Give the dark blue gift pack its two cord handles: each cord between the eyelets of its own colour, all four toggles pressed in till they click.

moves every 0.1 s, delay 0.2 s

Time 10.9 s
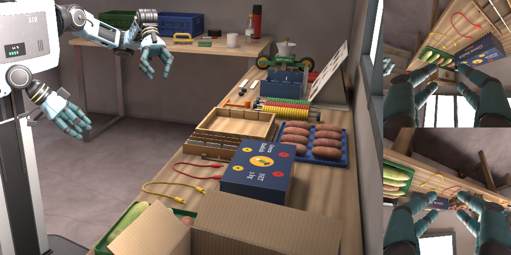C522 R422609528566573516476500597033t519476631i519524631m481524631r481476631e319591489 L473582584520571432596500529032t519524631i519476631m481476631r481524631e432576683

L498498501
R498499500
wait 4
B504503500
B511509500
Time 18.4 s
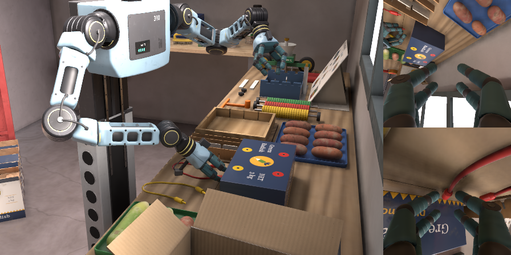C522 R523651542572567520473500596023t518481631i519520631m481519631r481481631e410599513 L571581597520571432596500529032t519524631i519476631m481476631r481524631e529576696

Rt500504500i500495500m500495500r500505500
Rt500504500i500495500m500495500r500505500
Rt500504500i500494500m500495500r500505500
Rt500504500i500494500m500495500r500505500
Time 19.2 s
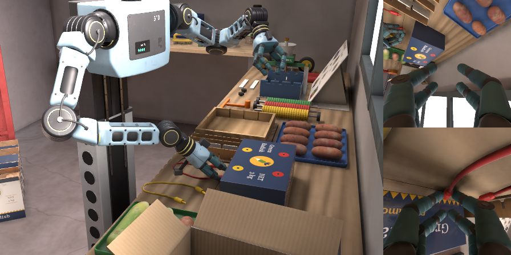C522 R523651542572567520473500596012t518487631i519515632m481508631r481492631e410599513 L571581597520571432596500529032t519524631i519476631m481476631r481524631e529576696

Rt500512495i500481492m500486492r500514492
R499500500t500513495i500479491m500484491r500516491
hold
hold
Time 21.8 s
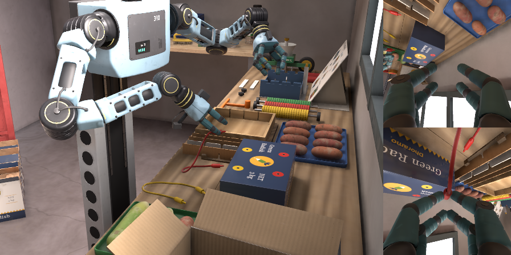C522 R522611547571566523469500595008t518489631i519513631m481506630r481494630e414593504 L571581597520571432596500529032t519524631i519476631m481476631r481524631e529576696

R499430519500497500500e553490495
R501430519500497499500e559486497
R504430518500497499500
R507431517500497499500
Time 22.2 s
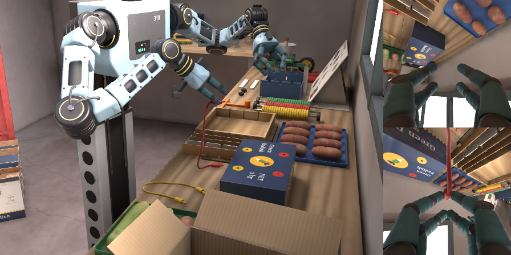C522 R521588552570566525466500594008t518489631i519512631m481506630r481494630e428590501 L571581597520571432596500529032t519524631i519476631m481476631r481524631e529576696

R512431513500497500500
R518432510501497500500
R525434505501497500500
R532438500500497499500
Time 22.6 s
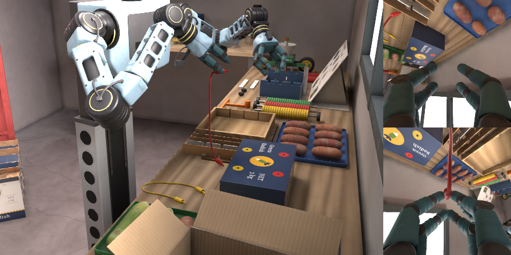C522 R524566558570566527463501593008t518489631i519512631m481506630r481494630e449582501 L571581597520571432596500529032t519524631i519476631m481476631r481524631e529576696

R539443493500497499500
R545449486500497499500
R550457480 L498502495500501500500
R553464476500498499500 L497505487500502500500
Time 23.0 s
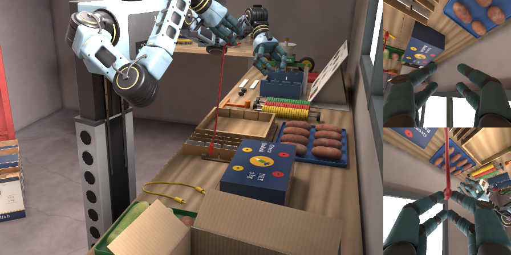C522 R534546558569567530460500592008t518489631i519512631m481506630r481494630e466568504 L571581597520571432596500529032t519524631i519476631m481476631r481524631e529576696

R554471473500498499500 L496510476500504500500
R553477472 L496515465500505500500
R549483472 L495519458500506500500
R545488473500500499500 L494521453500507500500
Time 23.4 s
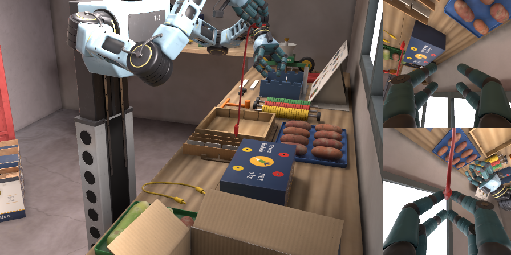C522 R551533551567567532457500590008t518489631i519512631m481506630r481494630e474555507 L571583594519571432596500527032t519524631i519476631m481476631r481524631e531576694

R540492475 L493522451500508499500
R535494477 L492522450500508499500
R529496480 L493522450500508499500
R524497483499500499500 L493522452500507500500
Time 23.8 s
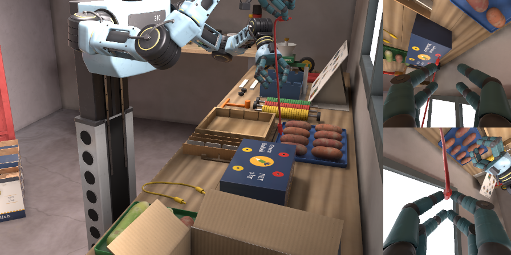C522 R566528543566567534455499589008t518489631i519512631m481506630r481494630e478546511 L569590580514571431598500520032t519524631i519476631m481476631r481524631e536582683

R519498486 L494519458500506500500
R514499489 L494515467499505500500
R509500493 L496509479499503499500
R504500496t501509496i499485494m500489495r500511495 L497504489
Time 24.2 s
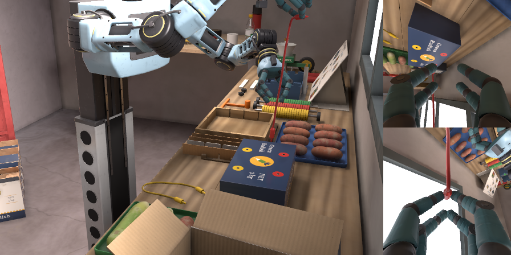C522 R575526538566567534455500589008t518489631i519512631m481506630r481494630e481539515 L568597564508571430599500512032t519524631i519476631m481476631r481524631e539587669

Rt501506498i499490497m500494498r500506498
Rt500505498i499491497m500495498r500505498 L498500499500500500500
Ri499491496
Ri499490496
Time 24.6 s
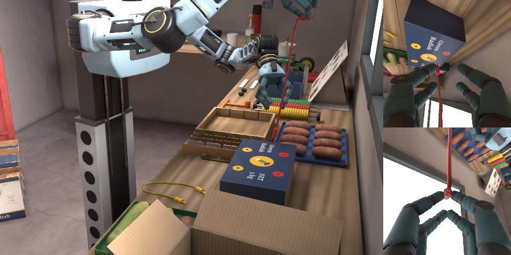C522 R578526536566567533455500589008t519489631i519513631m481506630r481494630e481537517 L567600559507571429600500509032t519524631i519476631m481476631r481524631e539588665

Ri499490496
hold
L499499500
hold
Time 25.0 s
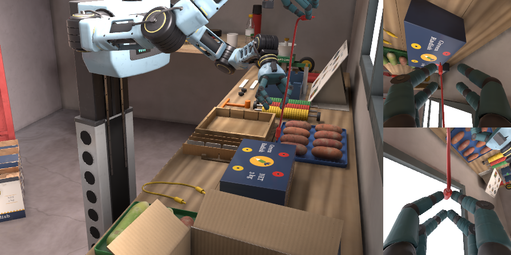C522 R578526536566567533455500589009t518488631i519513631m481506630r481494630e481537517 L567600559506571430600500509032t519524631i519476631m481476631r481524631e539588665

hold
hold
hold
hold
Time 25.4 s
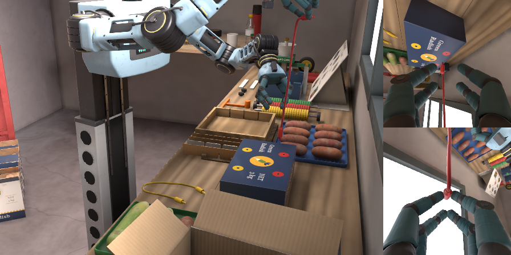C522 R578526536567567533455500589009t518488631i519513631m481506630r481494630e481537517 L567600559506571430600500509032t519524631i519476631m481476631r481524631e539588665

hold
hold
hold
hold
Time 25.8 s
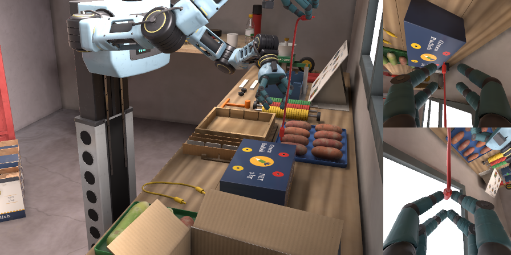C522 R578526536567567533455500589009t518488631i519513631m481506630r481494630e481537517 L567600559506571430600500509032t519524631i519476631m481476631r481524631e539588665

Ri499491496
Ri499491496
Ri499491496
Ri499491497
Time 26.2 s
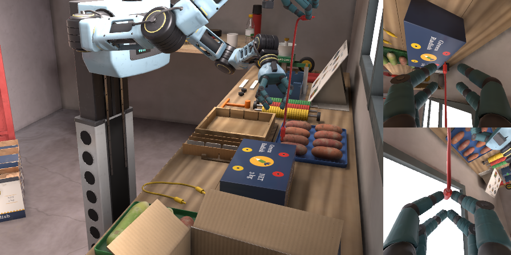C522 R578526536567567533455500589009t518488631i519513631m481506630r481494630e481537517 L567600559506571430600500509032t519524631i519476631m481476631r481524631e539588665

hold
hold
Ri499491497
Ri499490496
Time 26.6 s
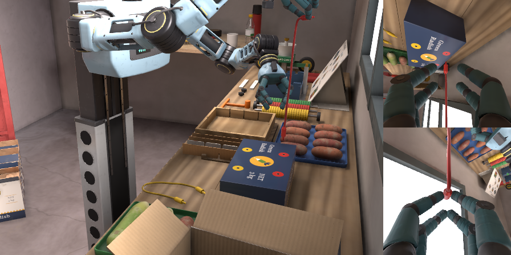C522 R578526536567567533455500589009t518488631i519513631m481506630r481494630e481537517 L567600559506571430600500509032t519524631i519476631m481476631r481524631e539588665

Ri499490496
Ri499490496
Ri499491497
R498502499i499491497 L499503496
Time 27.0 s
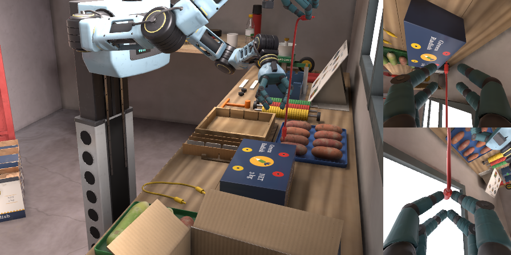C522 R578526536567567533455500589009t518488631i519513631m481506630r481494630e481537517 L567600559506571430600500509032t519524631i519476631m481476631r481524631e539588665

R497506497i499491497 L499507491
R497510495500501500500i499490497 L499513483
R497512494i499490496 L500518475
R498512494i499490496 L500522471
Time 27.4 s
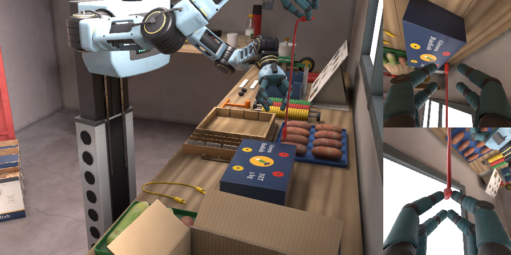C522 R578527535567567533455500589009t518488631i519513632m481506630r481494630e481538516 L567601557506571430600500509032t519524631i519476631m481476631r481524631e539589664

R498510495i499491496 L500522470500501499500
R498507497i498491496 L500520474
Ri498491497 L500515479
Ri498491497 L500509487
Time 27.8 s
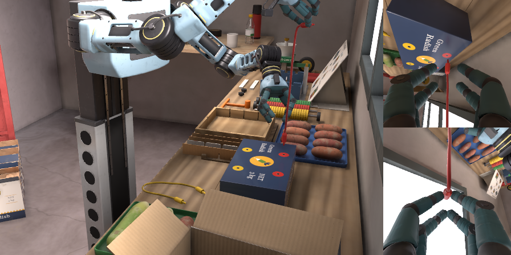C522 R578531533567567532456500590009t518488631i519513631m481506630r481494630e480541515 L567608548506571430600500508032t519524631i519476631m481476631r481524631e538591657

R498500500i498491497 L499504493
Ri498491496
Ri498491496
Ri498491496
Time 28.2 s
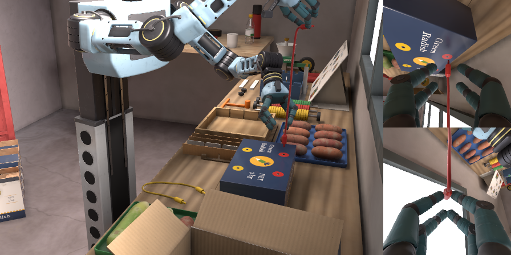C522 R578532533567567532456500590009t518488631i519513632m481506630r481494630e480542514 L568611544506571430600500508032t519524631i519476631m481476631r481524631e538591652

Ri498491497
Ri498491497
Ri498491497
Ri498491497
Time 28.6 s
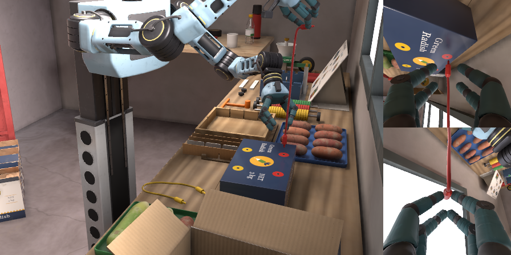C522 R578532533567567532456500590009t518488631i519513631m481506630r481494630e480542514 L568611544506571430600500508032t519524631i519476631m481476631r481524631e538591652

Ri498491497
Ri498491497 L500500497t500498500i500502500m500502500r500498500
Ri498491497 L500501491t500494498i500509498m500509498r500491498
Ri498491497 L501501485t500498499i500503499m500503499r500497499
Ri498491497 L502502480t500494499i500509498m500509498r500491498
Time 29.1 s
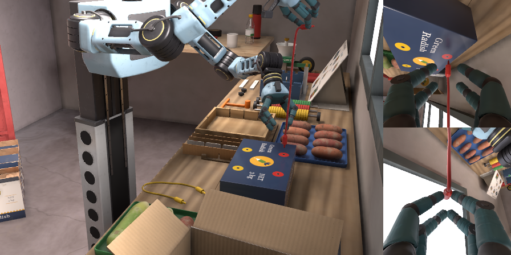C522 R578532533567567532456500590009t518488631i519513631m481506630r481494630e480542514 L568611543506571430600500508032t519524631i519476631m481476631r481524631e538591652

Ri498491496 L502502478500499500500t500500501i500501500m500501500r500499500
Ri498491496 L502503477t500495499i500508498m500508498r500492498
Ri498491496 L502502478t500499500i500501500m500501500r500499500
Rt501506498i498491497 L501502480t500501501i500497502m500497502r500503502
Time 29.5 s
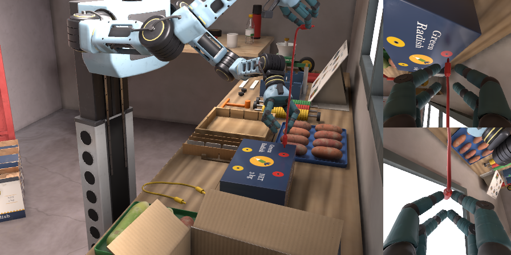C522 R578532533567567532456500590009t518488631i519513632m481506630r481494630e480542514 L569612538506571430600500508020t519519630i519483630m481483630r481517630e538591646

Ri498491497 L501501484500500500500i500495502m500495502r500505502
Ri498491497 Lt500502501
Rt500506498i498491497
Ri498490497 L499499499
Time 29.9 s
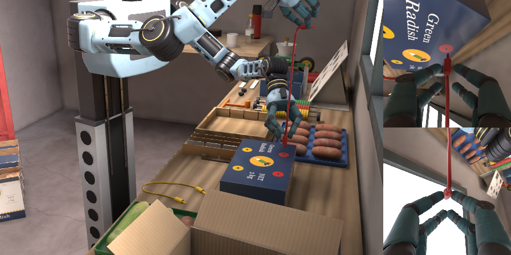C522 R578532533567567532456500590009t519488631i519513631m481506630r481494630e480542514 L569613531506571430600500509021t519519631i519482631m481482631r481518631e538590639

R498499501i498490497
Ri498490496
Ri498490496
Ri498491496 L499499499
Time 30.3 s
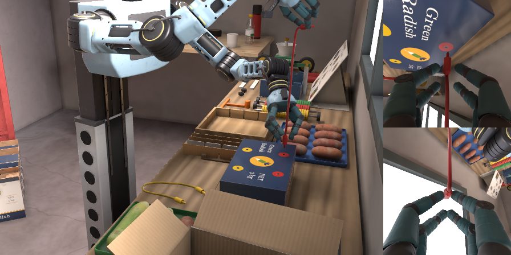C522 R578532533567567532456500590009t519488631i519513632m481506630r481494630e480542514 L569613530506571430600500509023t519520631i519481631m481481631r481519631e538589638

Ri498491496
Ri498491496 L499499498
Ri498491496 L499499498
Ri498491497 L499499498
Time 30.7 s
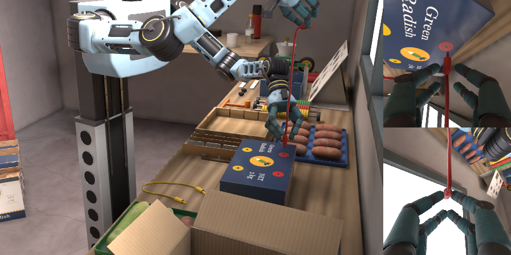C522 R578532533567567532456500590009t519488631i519513631m481506630r481494630e480542514 L569613529506571430600500509023t519520631i519481631m481481631r481519631e538589638

Ri499491497
Ri499491497
Ri499491496 Lt500494500i500505500m500505500r500495500
Ri499490496
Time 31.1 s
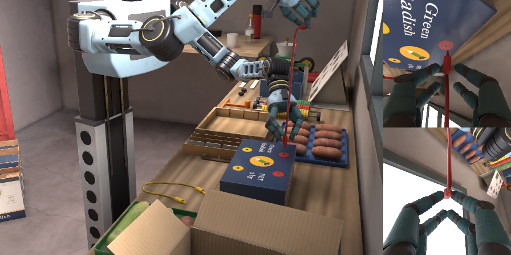C522 R578532533567567532456500590009t519488631i519513631m481506630r481494630e480542514 L570613529506571430600500509023t519520631i519481631m481481631r481519631e538589637

Ri499490496
Ri499491497 Lt500494500i500505500m500505500r500495500
Lt500494500i500505500m500505500r500495500
Lt500499500i500501500
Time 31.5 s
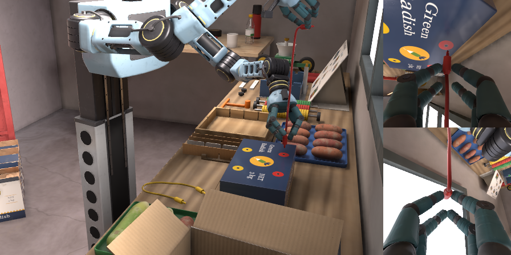C522 R578532533567567532456500590009t519488631i519513631m481506630r481494630e480542514 L570613528506571430600500509014t519514631i519485631m481485631r481515631e538589637

Li500500499m500505500r500495500
Li500500499m500505500r500495500
Lm500505500r500495500
Lm500505500r500495500
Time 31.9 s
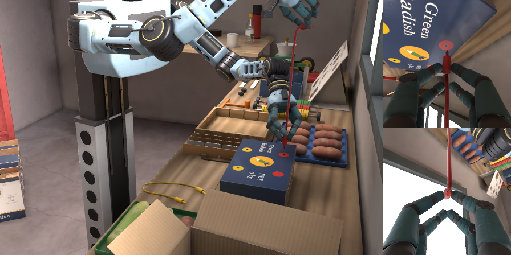C522 R578532533567567532456500590009t519489631i519513631m481506630r481494630e480542514 L570613528506571430600500509012t519513632i519485632m481489631r481511631e538589637

Lt500491496i500512495m500510495r500490495
Lt500483492i500524489m500521487r500479487
Lt500477488i500532481m500529479r500471479
Lt500479489
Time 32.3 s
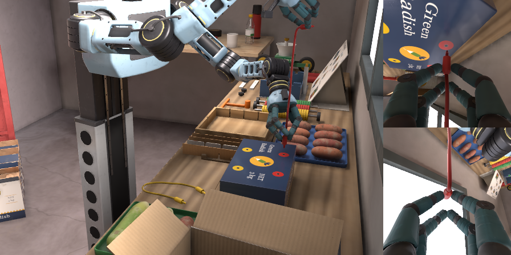C522 R578532533567567532456500590009t519489631i519513631m481506630r481494630e480542514 L570613528506571430600500509011t519512631i519485631m481494631r481506631e538589637

Li500531482
hold
Lm500527481
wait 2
R498501500 L499500500
R498503500 L499502500
R498505500 L499504500499500501500
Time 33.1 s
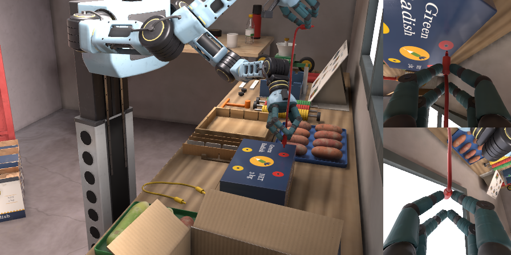C522 R578532533567567532456500590009t519489631i519513631m481506630r481494630e480542514 L570613528506571430600500509007t519510630i519487630m481495630r481505630e538589637

R499506499e501507502 L499505499
R499507499 L499505499
R499507500 L499504499499500501500
R498507500 L499504499
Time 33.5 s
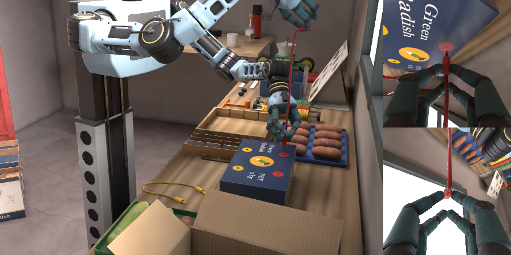C522 R578534533567567533456500590009t519489631i519513631m481506630r481494630e480543514 L570615528505570429600501509007t519510630i519487630m481495630r481505630e537589637

R498507499 L499504499499500501500
R498507499 L499504499
R498506499 L499504498
R498506500 L499503498
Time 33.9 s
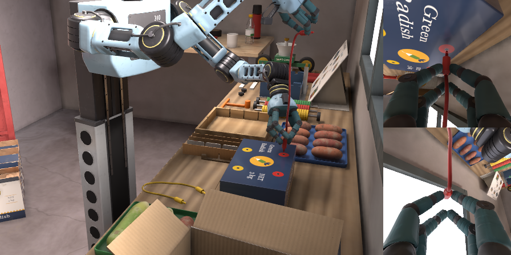C522 R578536532567567532456500590009t519489631i519513631m481506630r481494630e480546514 L570616528505570429600502509007t519510630i519487630m481495630r481505630e537590637

R499506501 L499503497
R499506501 L499503497
R499506501 L499504498
R498505500 L499505499
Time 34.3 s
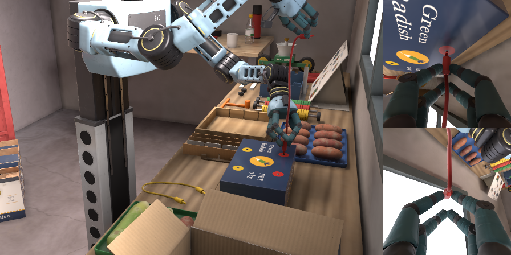C522 R578538532567567532456500590009t519489631i519513631m481506630r481494630e480547513 L570618527504570428600503509007t519510630i519487630m481495630r481505630e536590636

R498505501 L499505500
R498505501 L499506501
Lt500481490i500532481r500473481
hold
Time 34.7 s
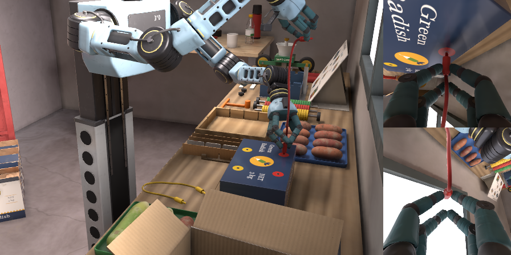C522 R578540532567567532456500590009t519489631i519513631m481506630r481494630e479549513 L570619526505570428600503509007t519510630i519487630m481495630r481505630e536590635

L499503500
R499500500
hold
R499500500
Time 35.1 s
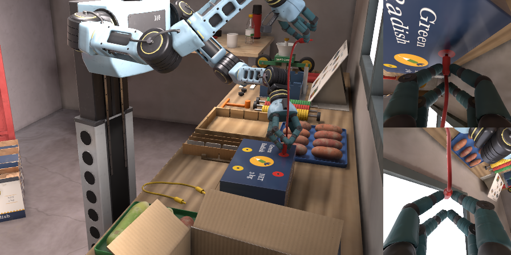C522 R578541532567567532456500590009t519489631i519513631m481506630r481494630e479549513 L570620526505570428600503509007t518510630i519487630m481495630r481505630e536590635

L499503500t500476486i500538474m500533474r500467474
L499506500t500475485i500539472m500534472r500466472
L499508501
L499510501
L499511501
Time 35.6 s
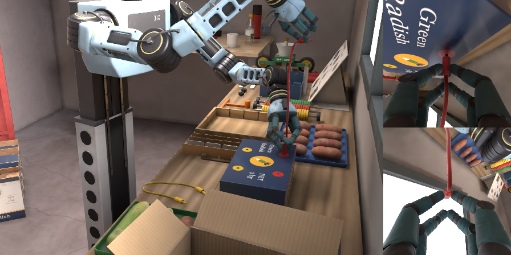C522 R578541532567567532456500590009t519489631i519513631m481506630r481494630e479550513 L570620526505570428600503509007t518510630i519487630m481495630r481505630e536590635

L499513500
L500513500
R500500500501501500500
L499507499
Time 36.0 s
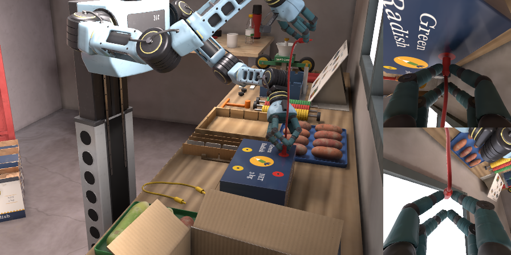C522 R577541532567567532456500590009t519489631i519513631m481506630r481494630e479549513 L569621527505569428600502509006t518509630i519487630m481495630r481505630e536591635

L499503499t501475485i500539473m500534472r500466472
R501500498500500500500 L499502499
R500500499
hold
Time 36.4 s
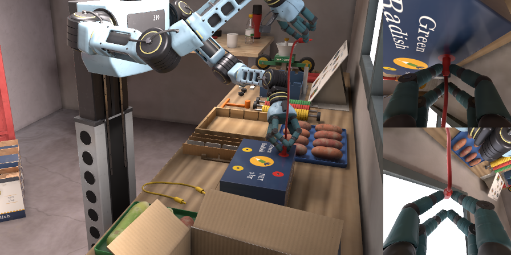C522 R577541533567567532457500590009t519489631i519513631m481506630r481494630e479550513 L570622527505570428600503509006t518509630i519487630m481495630r481505630e536591635

hold
hold
hold
hold
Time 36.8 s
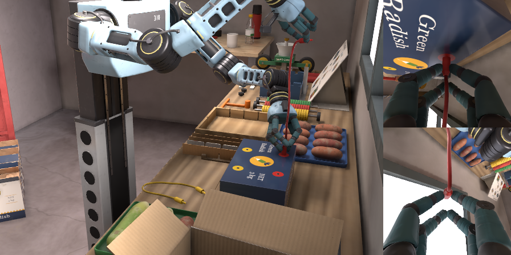C522 R578541532567567532457500590009t519489631i519513631m481506630r481494630e479550513 L570621526504570428600503509007t519509630i519487630m481495630r481505630e536591635

hold
L499500500
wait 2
L499500500
L499499500
Lm500533472r500467472
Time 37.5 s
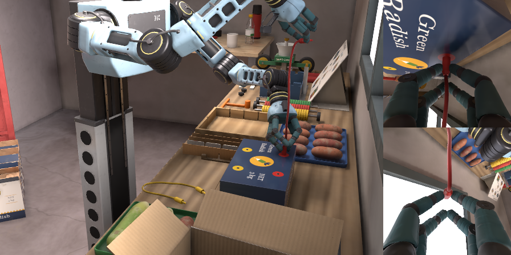C522 R578541532567567532457500590009t519489631i519513631m481506630r481494630e479550513 L570621526504570429600503509007t519509630i519487630m481495630r481505630e536591635

hold
Lm500532472r500468472
Rm500495497r500505497
Lm500531472r500469472
Lm500530473r500470473
Lm500529473r500471473
Lt499478487i500534478m500524479r500476479
L499501500t500490496i500516493m500507494r500493494
L499503500t500501500i500499500m500492501r500508501
Ri502491497 Lt500503500i500497500m500490502r500510502
Ri502491497 Lt500505500i500496500m500489502r500511502
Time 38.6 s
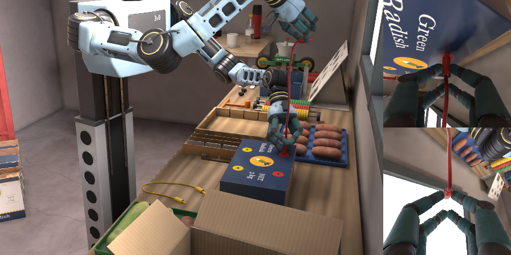C522 R578541532567567532457500590009t519489631i519513631m481506630r481494630e479550513 L570621526504570428600503509008t519510630i519486630m481494626r481506626e536591636

Ri502491497 L499502499t500506500i500495500m500488503r500512503
Ri502491497 Lt500506501i500495501
Ri502491497 Li500498500m500494502r500506502
Ri502491497 Li500501501
